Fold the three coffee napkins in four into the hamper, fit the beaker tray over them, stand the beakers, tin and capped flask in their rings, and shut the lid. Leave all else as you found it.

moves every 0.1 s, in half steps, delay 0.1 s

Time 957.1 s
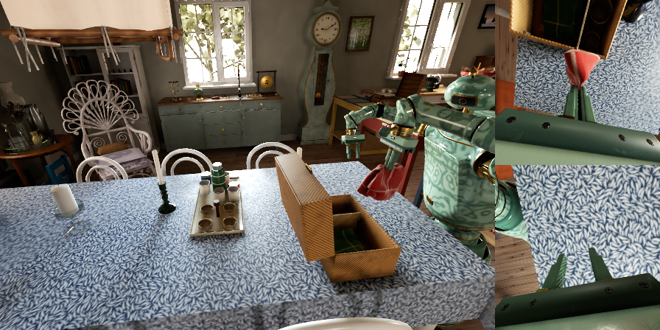C526 R646641550503593463400500491040e702589613 L624601439490599498486500599002e666557378

L463490470498502504500
L463490470498502504500
L463490472
L463494474
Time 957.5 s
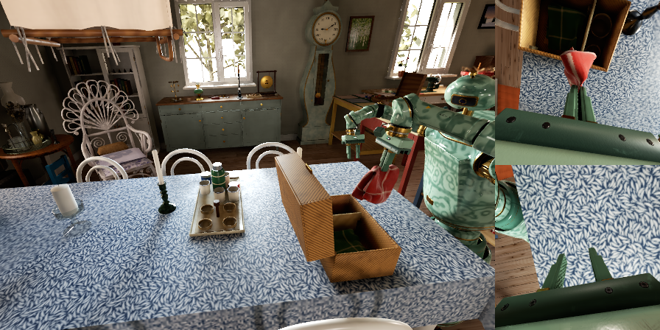C526 R646641550503593463400500491040e702589613 L615599432487599498487500599002e665559376

L461498478
L459500480
L459500480
L461502480500502502500
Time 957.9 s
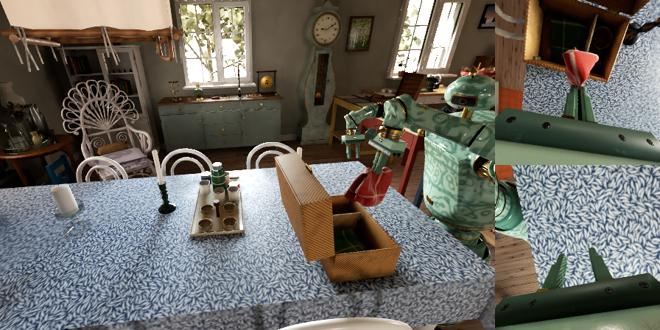C526 R646641550503593463400500491040e702589613 L606599427488599498487500599002e662561378

L461502480
L459500480
L459500480
L459502480
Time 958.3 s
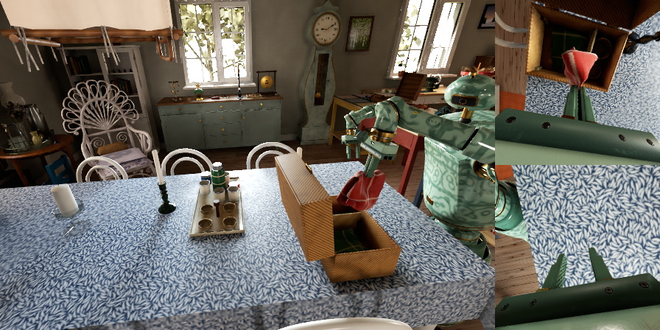C526 R646641550503593463400500491040e702589613 L598599423487599499488500599002e660563380

L459504480
L461516484500502498500
L463530490500502494500
L464540492500500492500
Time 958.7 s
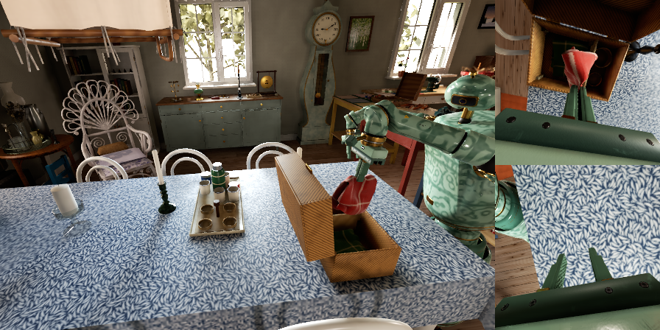C526 R646641550503593463400500491040e702589613 L589602420489599499489500599002e656565383

L466538492500500492500
L480522495
hold
hold
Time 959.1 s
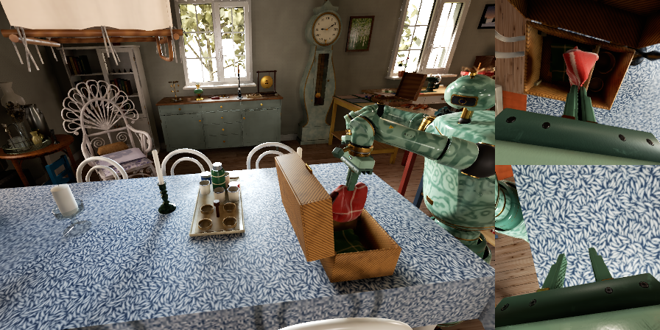C526 R645641550503593463400500491040e702589613 L583609418494600499489501599002e651569389

R502500500
hold
hold
L502498498
